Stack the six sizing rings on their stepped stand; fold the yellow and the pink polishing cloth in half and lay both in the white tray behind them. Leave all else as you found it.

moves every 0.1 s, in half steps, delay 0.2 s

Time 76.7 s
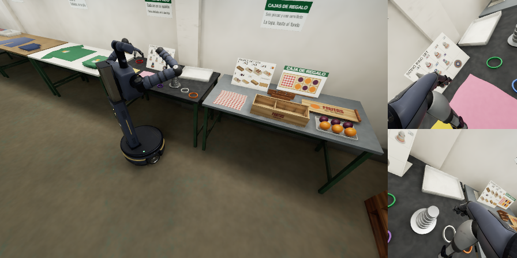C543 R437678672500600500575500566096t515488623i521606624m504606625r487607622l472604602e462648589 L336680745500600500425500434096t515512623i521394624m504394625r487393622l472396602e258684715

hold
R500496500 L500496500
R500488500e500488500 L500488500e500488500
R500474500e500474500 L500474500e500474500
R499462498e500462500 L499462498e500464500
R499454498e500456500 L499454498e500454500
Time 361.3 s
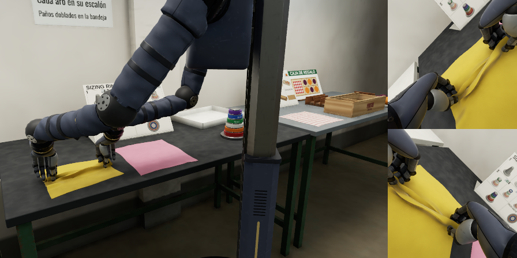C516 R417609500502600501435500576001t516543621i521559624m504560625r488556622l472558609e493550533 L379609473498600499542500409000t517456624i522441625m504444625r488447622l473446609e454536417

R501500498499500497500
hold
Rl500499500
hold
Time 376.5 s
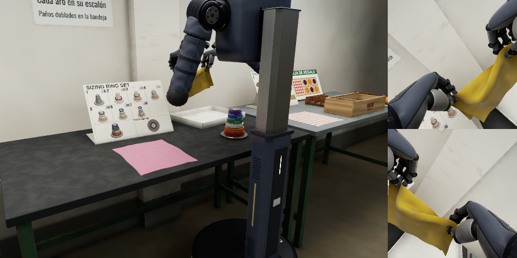C516 R518532661476594524435466568000t517543622i522558626m504558625r488551621l472553609e612537653 L481532634484594530544534417000t516454623i522441625m504444625r488447622l473446609e484549543

hold
hold
hold
hold
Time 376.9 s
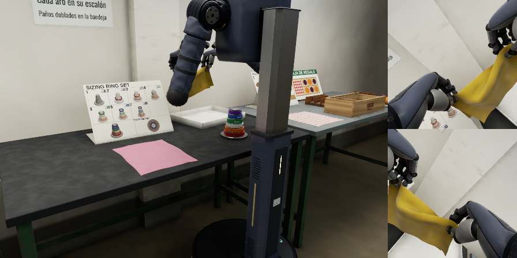C516 R518532661476594524435466568000t517543622i522558626m504558625r488551621l472553609e612537653 L481532634484594530544534417000t516454623i522441625m504444625r488447622l473446609e484549543

R504502500 L504502500
R527514505497498496500 L528514504496498498500
R551526512494496494500 L556526506493496496500e520504518
R573536517492494493500 L579536509489494494500e521504525
R587544520491494491500 L592542511488494493500e540508526
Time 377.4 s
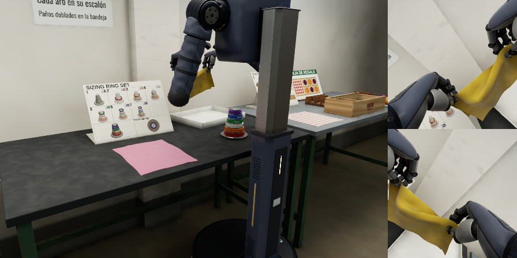C516 R521534661478595523433468567000t517543622i522558626m504558625r488551621l472553609e615536653 L485534635485595528545532417000t516454623i522441625m504444625r488447622l473446609e486550543

R590548519490494490500 L596548511488494493500e562512525
R588548518490494490500 L595548509488492493500e568510521
R586546517490492490500 L594548508488492493500
R585546519492492489500 L593548509489494492500
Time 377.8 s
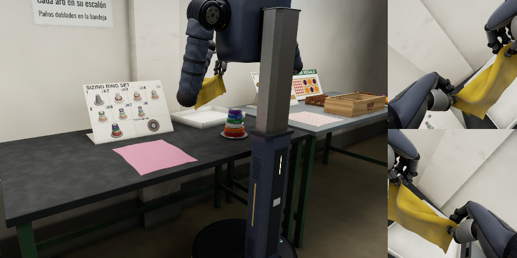C516 R539543665483597515429477566000t517543622i522558626m504558625r488551621l472553609e639526652 L504543637488597519550523417000t516454623i522441625m504444625r488447622l473446609e494551548

R584552518492494489500 L591552509489494492500e547500519
R579560513491494491500 L587558507490494493500e510496528
R566572504492496493500 L571572500491496495500e492498514
R547584498496498495500 L549586495494498494500e500502488
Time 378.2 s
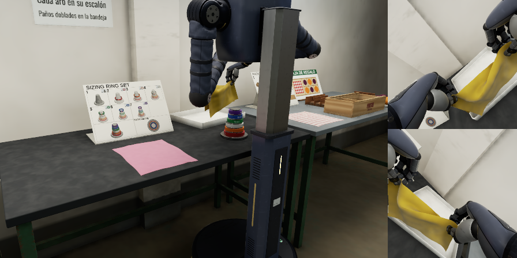C516 R558554669490599508424487563000t517543622i522558626m504558625r488551621l472553609e660504651 L524554638492599511556513418000t516454623i522441625m504444625r488447622l473446609e507552552

R521592500497498496500 L522592498e498506474
R496588511 L495588509499500497500e489504478
R467564535499500497500 L467566532496500498500e478498502
R447540555 L448540554e475492525
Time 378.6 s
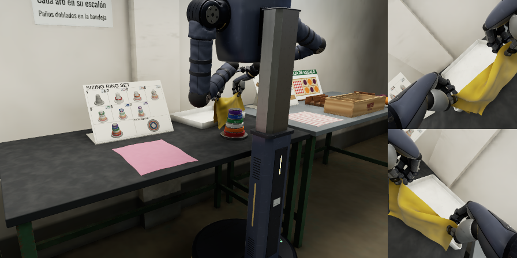C516 R566574670493600505422492562000t517543622i522558626m504558625r488551621l472553609e664502647 L533574639495600507557509419000t516454623i522441625m504444625r488447622l473446609e506553551

R438528564497500496500 L439526567497500496500e474490536
R438528564497500496500 L438528564497500496500e475490537
R442530560499500497500 L441532562e475488537
R446536557499500497500 L446536557498500499500
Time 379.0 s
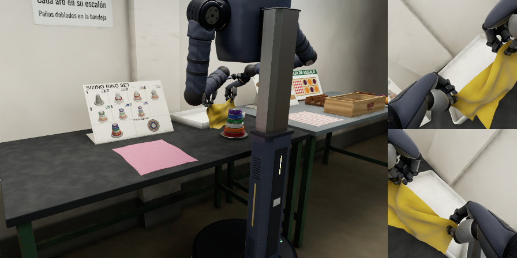C516 R555581681496600503422494562000t517543622i522558626m504557625r488551621l472553609e656514649 L522581649497600504558505419000t516454623i522441625m504444625r488447622l473446609e502551555

R446540557 L446540557
R446544557498500499500 L444544556499500497500
R447546555 L445546554e478482540
R448544554499502497500 L448544554498500499500e466474550
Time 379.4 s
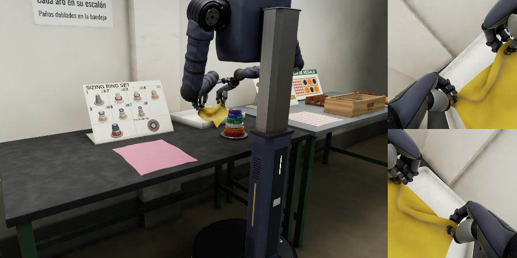C516 R542591695498600502422497562000t517543622i522558626m504557625r488551621l472553609e637525654 L509591663498600502558503419000t516454623i522441625m504444625r488447622l473446609e497548565

R452540551 L452542551498500499500e464468553
R455538549 L455538549e467464553
R458538543500500500500 L458536543e470462552
R463534539498500499500 L463534539498500499500e475460550
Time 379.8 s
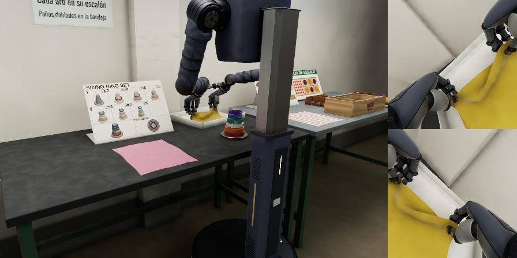C516 R532600706499600501422499563000t517543622i522558626m504557625r488551621l472553609e621530658 L499600674499600501558501418000t516454623i522441625m504444625r488447622l473446609e490541577

R471528532 L469528531e485466544
R477520526501500498500 L475520525e493472535
R488510514 L486512513501500498500e497484519
R496502503
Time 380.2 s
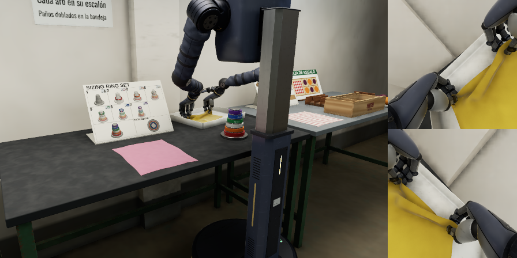C516 R526606712500600500422500563000t517543622i522558626m504557625r488551621l472553609e612531660 L493606681499600500558500418000t516454623i522441625m504444625r488447622l473446609e487535585

hold
R501500498
hold
hold
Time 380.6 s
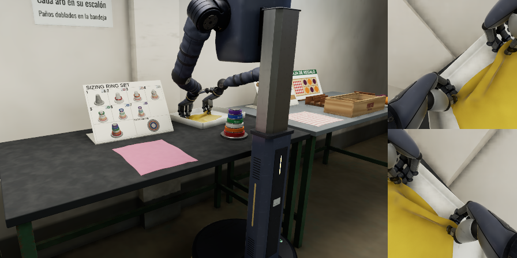C516 R525607713500600500422500563000t517543622i522558626m504557625r488551621l472553609e608531660 L491607682500600500558500418000t516454623i522441625m504444625r488447622l473446609e486533587

L498500499
L498500499
hold
hold
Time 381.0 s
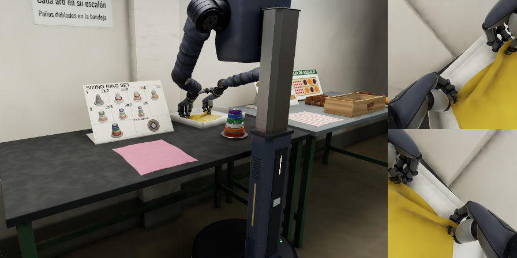C516 R525607713500600500422500563000t517543622i522558626m504557625r488551621l472553609e608531660 L491607682500600500558500418000t516454623i522441625m504444625r488447622l473446609e486533587

Lt501484493
R498500504t499506497i499493497m500498498r500504500l500504500 L499500502t501492496i499506498m500501499r500497500l499496500e494492506
R490496510501500503500t498494501i499502499m500505500r500508500l500508500 L492494511501500503500t500508500i499498499m500494500r500492500l500494500e489482517
R482486517t498485502i499508500m500509500r500513500l500515500 L482484517t499519501i499493500m500489501r500487500l500491500e484476521
R486462513503500504500t498483502i499510500m500509500r500509500 L486460513504500502500t499521501i499491500m500489501l500489500e468478508
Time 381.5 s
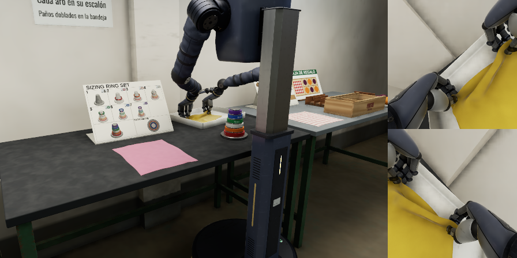C516 R524607714500600500422500563001t517542622i522558626m504558625r488553621l472555609e608531660 L491607682500600500558500418000t516454623i522441625m504444624r488446622l472444609e486533587

R499436502504500505500r500509500 L497436501505500503500r500492500l500490500e457486490
R520430479t500495500i500503500r500506500l501504500 L520432479t500506500i500497500e458500477
R537440461 L537440461502500501500e468508471
R537460461l500501500 L537460461e479508475
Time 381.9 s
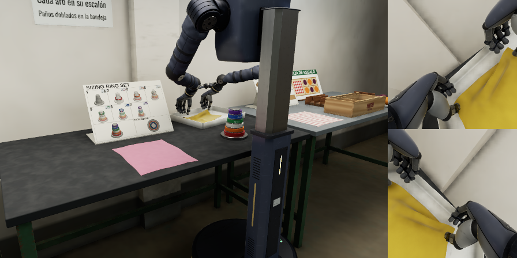C516 R523596715497600503422496563027t515526624i521568625m504567625r488566621l472569609e613528662 L490596683498600503558504418027t515474624i521432625m504432625r488433622l472431609e478529587

R527478471 L527476471
R515492485 L515492485
R506496494 L506498494498500499500
hold
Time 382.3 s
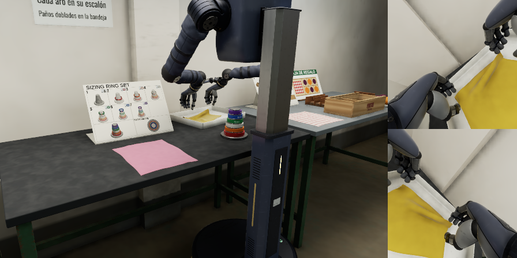C516 R529590708497600503422496563026t515526624i521567625m504568625r488568621l472570609e621527661 L496590677497600504558505419027t515474624i521432625m504432625r488432622l472430609e475530584

hold
hold
hold
L500500500
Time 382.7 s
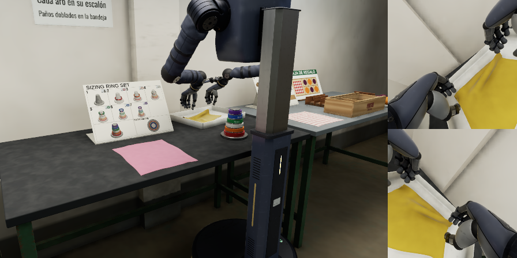C516 R530589708497600502422496563026t515526624i521567625m504568625r488568621l472570609e623527661 L496589677498600503558504419027t515474624i521432625m504432625r488432622l472430609e475530583

hold
L501498498
hold
hold
hold
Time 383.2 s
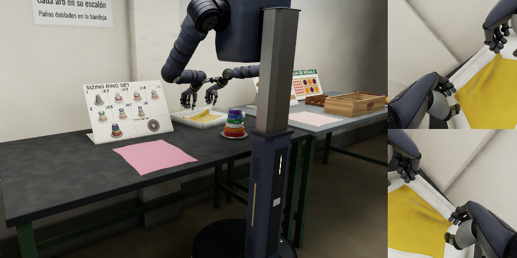C516 R530590708497600502422496563026t515526624i521567625m504568625r488568621l472570609e623527661 L497589677498600503558504418027t515474624i521432625m504432625r488432622l472430609e475530583

R490514510500498500500t500494500i500506500m500506500r500506500l500506500 L498522504498500499500t500496500i500503500m500505500r500506500l500505500
R479530523 L496544507496500498500
R472542530498498499500 L496556507495500497500i500503500m500505500l500505500
R472546530498498499500 L498556508497500496500t500497501i500503501m500503500
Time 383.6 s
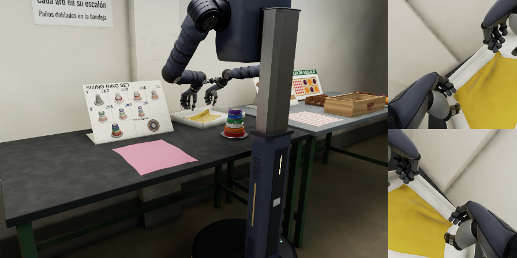C516 R528593710497600502421496562034t515522624i521572625m504572625r488572621l472574609e619528661 L496594677498600502558502418021t515472624i521434625m504436625r488436622l472434610e477531584

R481544519 L498548504t500497501i500503501
R492540507 L500536500500500500500t500499500i499500500
R499530502 L501522498500500500500t500492497i500505498m500502499
R500522500t500504500i500496500m500496500r500496500l500496500 L500512500t500499500i500502500m500501500
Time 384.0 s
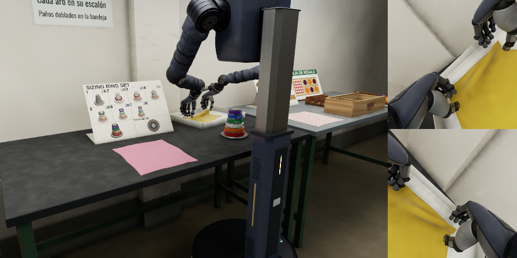C516 R523601714498600501421497561038t515520624i521573625m504573625r488574621l472576609e611529662 L496603678500600500558500418016t515469625i521437626m504438625r488438622l472436609e480532585

R501514498t500505500i500495500r500495500l500495500 L500506500m500499500
R504508497i500495500m500496500 L500504500i500499501m500499500
R505504496t500504500i500496500m500496500r500496500l500496500 L500504500t500501500
R506504494t500501500i500499500m500500501 L498504499
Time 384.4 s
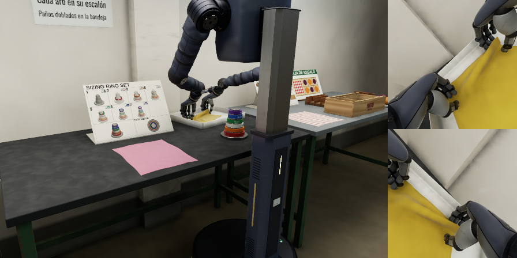C516 R524605714497600501421497561031t515524624i521570625m504570625r488570621l472572609e609530661 L496606678500600500558500418013t515467625i521439626m504439625r488438622l472436609e482532585

R505504496t501507499i500496499m500498500
R504502497t500501500i500499500m500499500r500497500l500497500
R501502498t500507499i500495499m500497499r500495500l500495500 L500500500
Rt499497501i500501501m499500500r500499500l500499500
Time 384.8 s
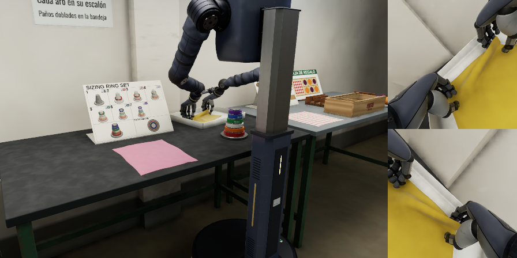C516 R525606714497600502421497561024t516528624i521566625m504568625r488567621l472569609e610531660 L496607678500600500558500418014t515467624i521439626m504439625r488438622l472436609e483533586

Rt500498500i500501500m500499500r500502500l500502500
Rt500497501
hold
hold
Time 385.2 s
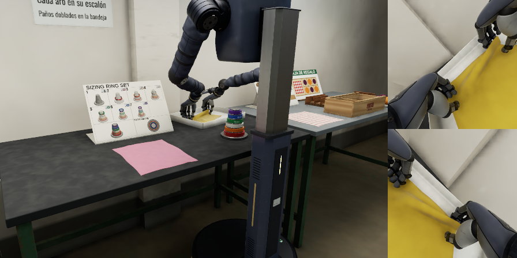C516 R525606713497600502421497561023t515528624i521566625m504567625r488566621l472568609e610531660 L496607678500600500558500418014t515467624i521439626m504439625r488438622l472436609e483533586

hold
L500500500
R500502500 L500502500
R500504500 L500504500
R500504500 L500506500
R500504500 L500506500
R500504500 L501504498
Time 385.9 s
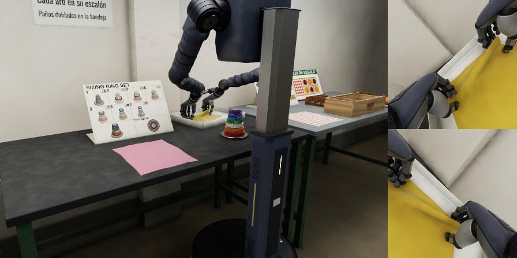C516 R525607713498600501421497561024t515528625i521566625m504566625r488567622l472569609e609531660 L496607678500600500558500418014t515467624i521439626m504439625r488438622l472436609e483533586

R501504498 L501504498
R500504500 L500506500
R500504500t500497500i500503500m500503500r500502500l500503500 L497506501
L496506503m500500501
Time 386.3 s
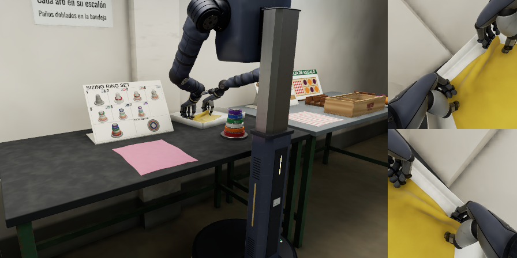C516 R525608713497600502421497561024t515528625i521566625m504566625r488567622l472569609e609531660 L496608678500600500558500418013t515467624i521439626m504439625r488438622l472436609e483533586

R497504501t500494499i500505500m500506500r500505500l500505500 L493506505
Rt500493500m500506501 L491506509
R499504502t500490500i500505500m500508500r500505500l500505500 L491506509
R499504502t500491500m500507500 L491506509m500498501
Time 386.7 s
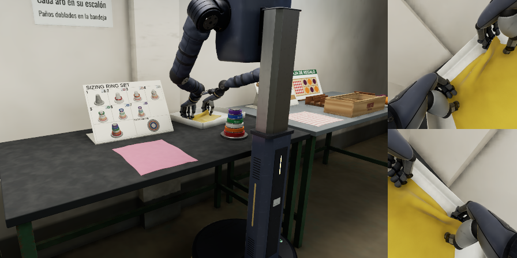C516 R525608713497600502421497561028t515526624i521569625m504569625r488569622l472572609e609531660 L495608679500600500558500418013t515468624i521440625m504440625r488438622l472436609e484532586

R499504502t500489500i500505500m500508500r500505500l500505500 L489504508i500498500
R499504502t500491500m500503500 L489506508m500497501
R499504502t501490500i500505500m500502500r500505500l500505500 L489506508
R499504502 L489504508
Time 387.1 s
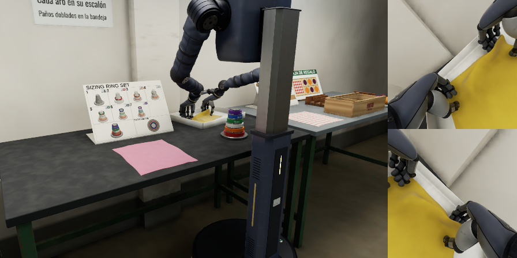C516 R524608714497600502421497561043t515518624i521574625m504578625r488575622l472577609e608531660 L494608680500600500558500418013t515468624i521440625m504440625r488438622l472436609e485532588

R499506502t501491500i500505500m500503500r500505500l500505500 L489504508m500497501
R497504501500498500500 L491506509
R499504502t500492500i500505500m500505500r500505500l501504500 L492506507
Rl501503500 L492506507t500500501i501498501
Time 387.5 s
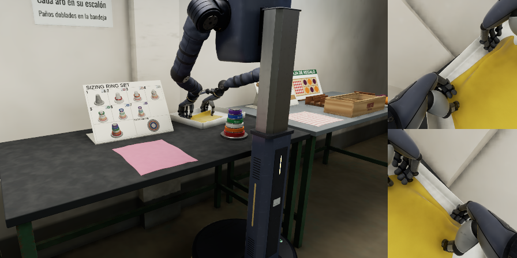C516 R524608714497600501421497561055t515510624i521579625m504580625r487580622l472582609e608531660 L492608682500600500558500418014t515468624i521439625m504439625r488438622l472436609e485531589

R499506502t500493500i500505500m500505500r500505500 L489504508
Rt499495500 L488504509
R499506502t499494500i500505500m500505500r500505500l500503500 L489506508i500499500
Rr500504500 L489506508m500498501
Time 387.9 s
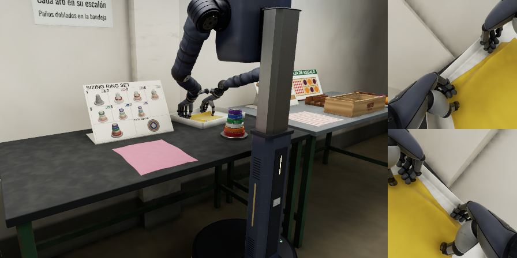C516 R524608714498600501420497561066t516504624i521584625m504585625r487585622l473587609e607531660 L491608684500600500558500418014t515468625i522438626m504438625r488438622l472436609e486530591

R501504503t499494500i500505500m500505500r500505500l500504499 L489506508t501499499
Ri500504500l500505498 L489506508i499500500
L490506506i500501500
Rt499498500r500501500 Li500501500
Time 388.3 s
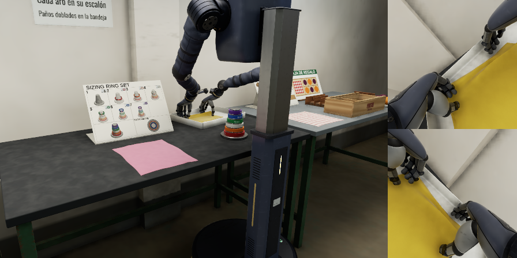C516 R523608714498600501420497561075t516499624i521589625m504590625r487590622l473590609e607531660 L489608686500600500558500418015t515468625i522437625m504438625r488438622l472436609e487529592

Rt499499500
Rt498500500l500499500
Rt498501500
Rl499500500 L499496502
Rt498502500l500501500 L498482499i499500500m499498501e480494498
Rl500501500 L504472489503500504500m499499501e461494488
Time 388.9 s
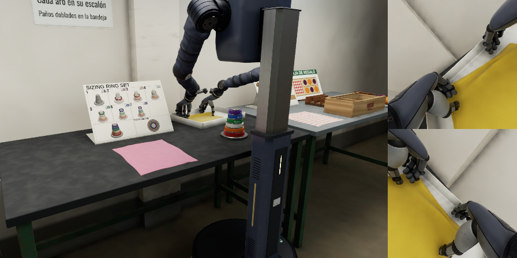C516 R523608714498600501421497561079t515498624i521592625m504592625r487593622l473593607e607531661 L489608686500600500558500418014t515468624i521439625m504439625r488438622l472436609e487528593

Rt499503500 L525474462510498507500m500501500e451510464
Rt499504500 L549484435515496510500m500502499e460530444
Rt499505501 L561494422517496514500i501500500e478540436
R502504501t499505501 L558502427517496514500m500501499e497540443
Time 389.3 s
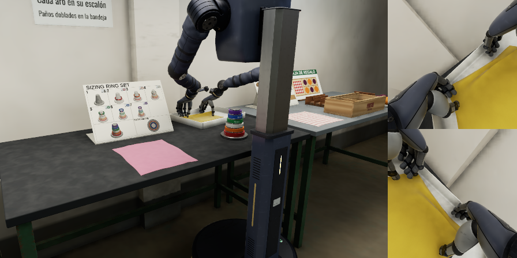C516 R523608715498600501421498561079t515498624i521592625m504592625r487593622l472594607e607531661 L491603683497600503558504419014t515467624i520439625m503437626r488438622l472436609e480528590

L548514442515498510500e510532457
Rt499505500 L530524462510498507500
L512526482
L504522497
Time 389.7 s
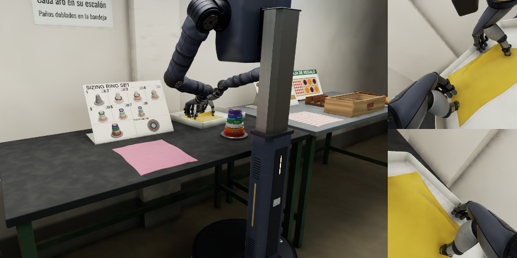C516 R524608714498600501421498561077t515500624i521592625m504592625r487593622l472594607e607531661 L502603669488598516559520422014t515467624i521439625m504439625r488438622l472436609e478536578

hold
Rt501504501
Lt500501500
hold
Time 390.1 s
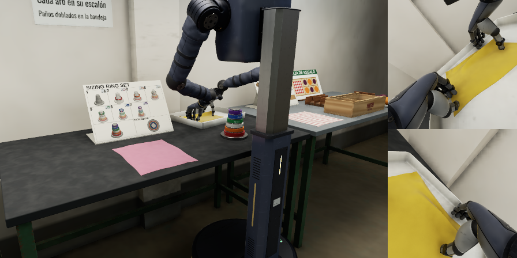C516 R523608714498600501421498561076t514501624i521592625m504592625r487593622l472594607e607531661 L503607666486598517559522423013t515467624i521439625m504439625r488438622l472436609e481538576

hold
hold
L499502502
Rt501504500
L499502502
Rt502504500
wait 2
L501502498
L505504496t499500501
Rt502503501
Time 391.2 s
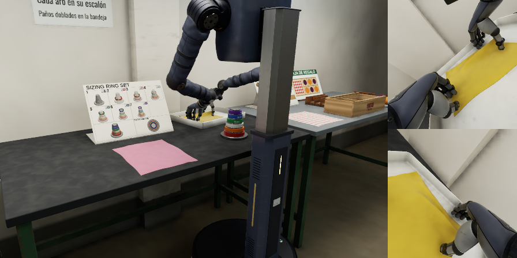C516 R524608715498600501420498561075t515502624i521592625m504592625r487593622l472594607e607531661 L503607667486598517559522423014t515468624i521439625m504439625r488438622l472436609e481538577

L503506499
L500506500
L498506499500500500500t500503501
Rt502502500 L495504502t501504501
L493504505t501505501
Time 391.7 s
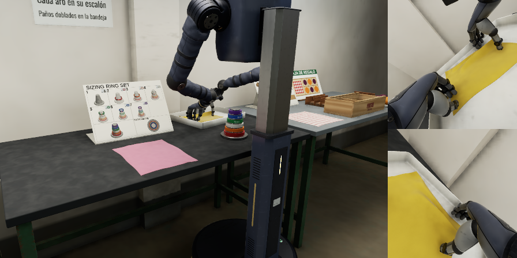C516 R524608715498600501420498561075t515502625i521592625m504592625r487593622l472594607e607531661 L504608666486598517559522423011t514465624i521439625m504439625r488438622l472436609e481538576

L490504506
L489506508
Rt502501500 L489504508
L489504508t500502500
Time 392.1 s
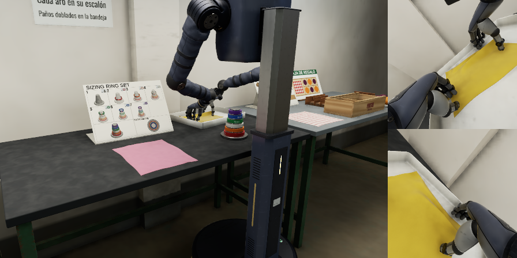C516 R524608715498600501420498560075t515502624i521592625m504592625r487593622l472594607e607531661 L503607667486598517559522422014t515468625i521439625m504439625r488438622l472436609e481538576

L489504508
L490502506
L490502506t500501500
L489502508
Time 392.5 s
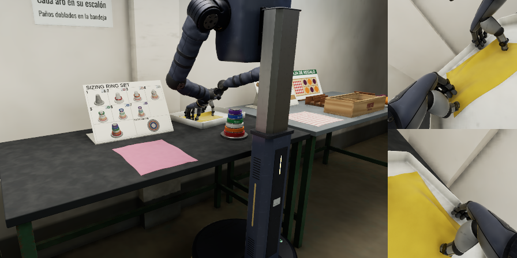C516 R524608715498600501420498560076t515502624i521592625m504592625r487593622l472594607e607531661 L501607668486598517559522423015t515469625i521439625m504439625r488438622l472436609e481537577

L491502509t500500499
L492502507t500499499
Rt501501501 L492502507
L492502507t500499500
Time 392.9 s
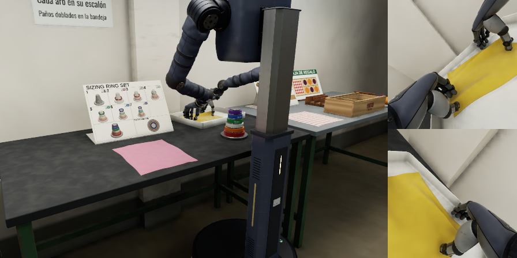C516 R523608715498600501420498560076t515501624i521592625m504592625r487593622l472594607e607531661 L499607670486598517559522423015t515469624i521439625m504439625r488438622l472436609e480537578

L492502507
L492500507
L494500506
Lt499500501
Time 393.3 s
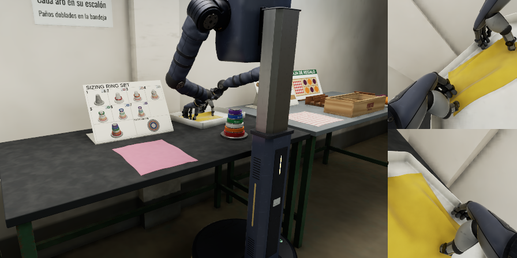C516 R523608715498600501420498560076t515501625i521592625m504592625r487593622l472594607e607531661 L498607671486598517559522423014t515468624i521439625m504439625r488438622l472436609e480536578

Rt501501500 L499502502
hold
hold
L496502503
Rt501501499 L493504505
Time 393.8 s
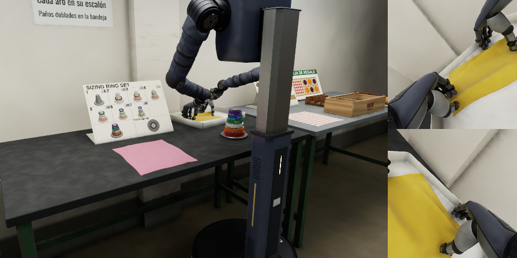C516 R523608715498600501420498561076t515502625i521592625m504592625r487593622l472594607e607531661 L497607671486598517559522423014t515467625i521439625m504439625r488438622l472436609e480536578

L491504509
L493504508
L492502507
L492502507t501501500
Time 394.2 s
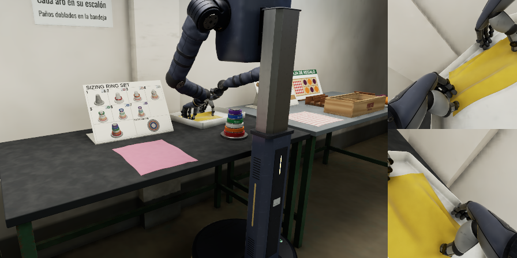C516 R524608715498600501420498561076t515502624i521592625m504592625r487593622l472594607e607531661 L496607672486598517559522423013t514467625i521439625m504439625r488438622l472436609e480536579

L491502509
Rt501500501 L493502508
L495502504
hold
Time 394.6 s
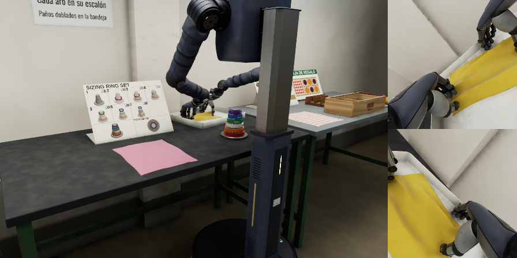C516 R524608715498600501420498561076t515502624i521592625m504592625r487593622l472594607e607531661 L495607674486598517559522423014t515468625i521439625m504439625r488438622l472436609e480535580

hold
hold
L499504502496500498500
L495506504490500493500
L494506506484500487500
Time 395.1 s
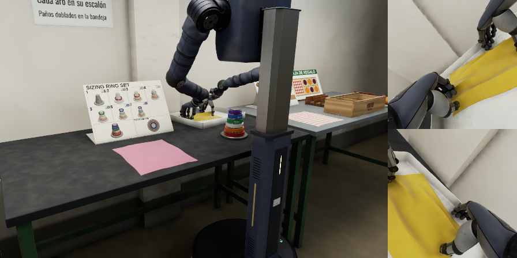C516 R523608715498600501420498561076t515501625i521592625m504592625r487593622l472594607e607531661 L494607674487598516559521422014t515468624i521439625m504439625r488438622l472436609e480535580

L494506506481500485500
L495506504484500487500t500501500
L498504504
L502504501496500498500
